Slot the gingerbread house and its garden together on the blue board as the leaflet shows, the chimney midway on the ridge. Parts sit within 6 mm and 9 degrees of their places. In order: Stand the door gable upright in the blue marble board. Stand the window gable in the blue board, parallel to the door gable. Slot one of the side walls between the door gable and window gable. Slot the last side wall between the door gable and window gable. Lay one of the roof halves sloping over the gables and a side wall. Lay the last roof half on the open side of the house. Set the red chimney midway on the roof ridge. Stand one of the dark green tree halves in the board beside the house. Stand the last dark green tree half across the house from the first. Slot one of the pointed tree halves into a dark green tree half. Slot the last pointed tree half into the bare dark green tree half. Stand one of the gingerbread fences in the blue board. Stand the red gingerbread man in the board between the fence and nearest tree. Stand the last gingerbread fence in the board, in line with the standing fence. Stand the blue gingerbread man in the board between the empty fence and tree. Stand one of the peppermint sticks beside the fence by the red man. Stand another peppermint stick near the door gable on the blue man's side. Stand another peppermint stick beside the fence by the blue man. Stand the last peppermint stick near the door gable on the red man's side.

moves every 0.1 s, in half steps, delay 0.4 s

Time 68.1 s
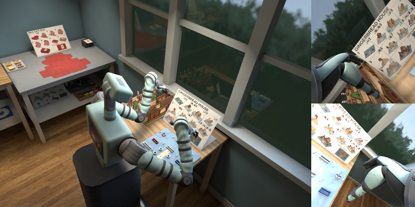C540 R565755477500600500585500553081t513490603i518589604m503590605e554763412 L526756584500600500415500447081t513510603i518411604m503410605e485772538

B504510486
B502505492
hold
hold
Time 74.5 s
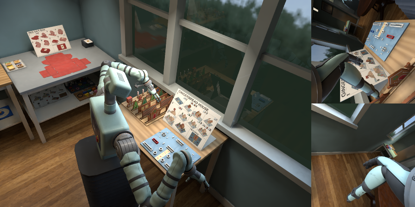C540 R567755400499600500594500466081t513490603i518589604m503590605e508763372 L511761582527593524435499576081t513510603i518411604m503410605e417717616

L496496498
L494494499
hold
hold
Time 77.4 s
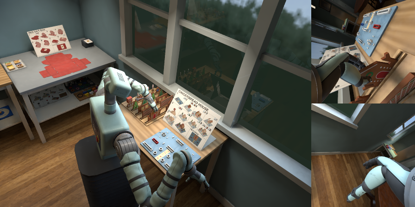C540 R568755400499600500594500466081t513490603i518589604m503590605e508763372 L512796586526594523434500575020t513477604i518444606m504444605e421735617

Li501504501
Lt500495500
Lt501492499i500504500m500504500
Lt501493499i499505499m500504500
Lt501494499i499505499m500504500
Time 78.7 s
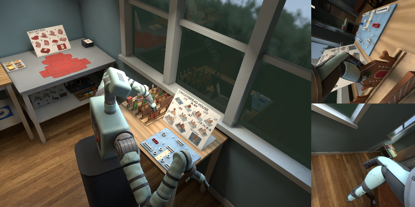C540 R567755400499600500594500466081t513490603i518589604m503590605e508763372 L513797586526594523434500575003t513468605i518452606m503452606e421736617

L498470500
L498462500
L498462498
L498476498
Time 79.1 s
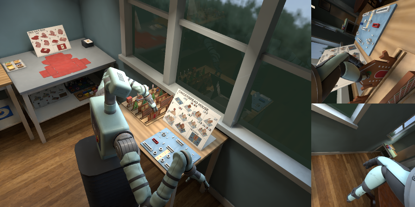C540 R567755400499600499594500466081t513490603i518589604m503590605e508763372 L513797586526594523434500575003t513467605i518452606m503452607e421736617

hold
hold
hold
hold
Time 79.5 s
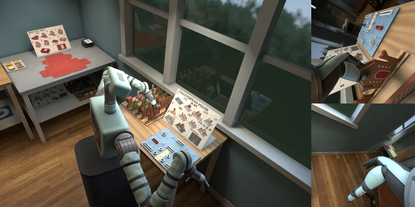C540 R567755400499600499594500466081t513490603i518589604m503590605e508763372 L513791586526594523434500575002t513467605i518451607m503452607e420732617

L505476493500496500500
L516456486498492500500
L537452469498484500500
L555456453500474500500
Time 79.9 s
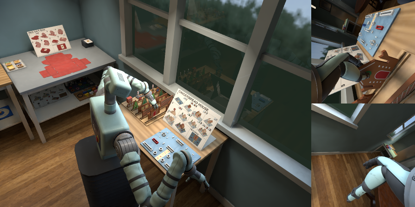C540 R568755400499600499594500466081t513490603i518589604m503590605e508763372 L513790586526594523434500575002t513467605i518451607m503452607e420731617

L561462442500468498500
L561470438500464498500
L557476437498464498500
L551480437498464496500
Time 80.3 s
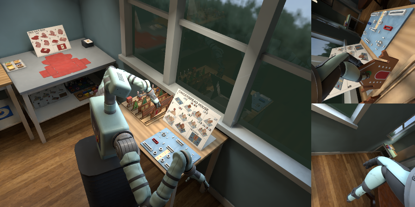C540 R567755400499600499594500466081t513490603i518589604m503590605e508763372 L519782582523594525427500568002t513467605i518451607m503452607e425731618

L543484438500464496500
L537486439500464498500
L533490440500464498500
L531492440500464498500
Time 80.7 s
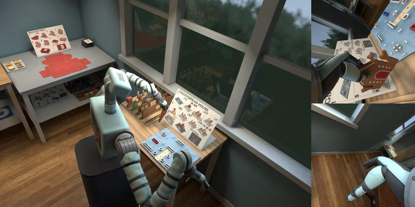C540 R568755400499600499594501466081t513490603i518589604m503590605e508763372 L532777568516594529412501547002t513467605i518451607m503452607e446736615

L527492440498464498500
L521494439498464496500
L517496440500464496500
L515498438500464498500
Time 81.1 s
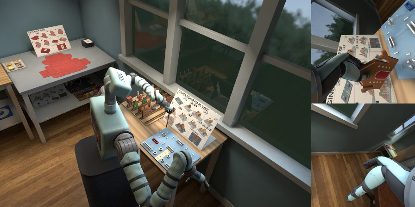C540 R568755400499600499594500466081t513490603i518589604m503590605e508763372 L540775555509594533402502521002t513466605i518451607m503452607e467737607

L510500434500464498500
L508500433500464498500
L504502431500464498500
L499506428500464498500
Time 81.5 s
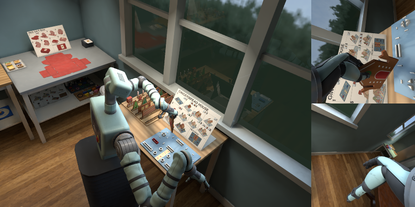C540 R568755399499600499594501466081t513490603i518589604m503590605e508763372 L545774542501594534400503494002t513466605i518451607m503452607e484735594

L495512424500464498500
L490516421500464498500
L487524425500466498500
L484534433498472498500
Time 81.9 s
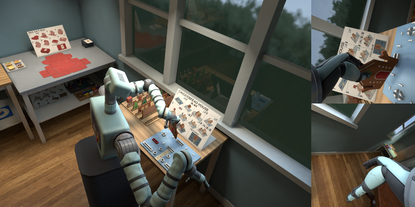C540 R568755399499600499594501466081t513490603i518589604m503590605e508763372 L547776526493594534406504467002t513466605i518451607m503452607e497728575

L487540457498484498500e506502437
L492538483
L496522497
hold
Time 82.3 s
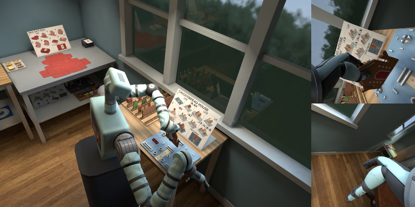C540 R568755399499600500594501466081t513490603i518589604m503590605e508763372 L545781509485594531418505444002t513466605i518451607m503452607e504722552

L496496500500500498500
hold
L498496500500500500500
hold
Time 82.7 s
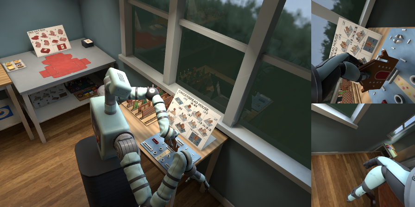C540 R568755400499600500594501466081t513490603i518589604m503590605e508763371 L544788505484594530420505440002t513466605i518451607m503452607e505723544

hold
hold
L496496500
L494502501
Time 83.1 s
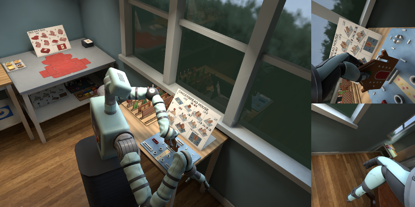C540 R568755399499600500594501466081t513490603i518589604m503590605e508763372 L544788505484594530420506440002t513466605i518451607m503452607e505723544

L494512501502502500500
L494520501
L496524500
L496524502
L496522500
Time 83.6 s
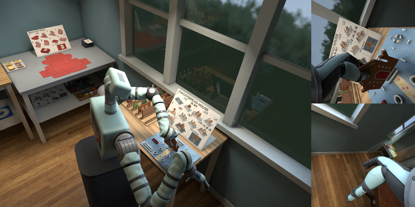C540 R568755400499600500594501466081t513490603i518589604m503590605e508763372 L544789505484594530420506440002t513466605i518451607m503452607e505723544

L496516500
hold
hold
Lt499499499i500504499m500504498
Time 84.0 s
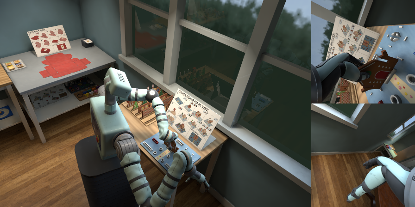C540 R568755399499600500594501466081t513490603i518589604m503590605e508763372 L544794505484594531420506440002t513466605i518451607m503452607e505727543

L498498502t499500500i500501500m500501500
Lt500501500i500499500m500499500
L498492500i500498500m500498500
L503472494t500501500i500497500m500497500
L509448489t500502500i500497500m500497500
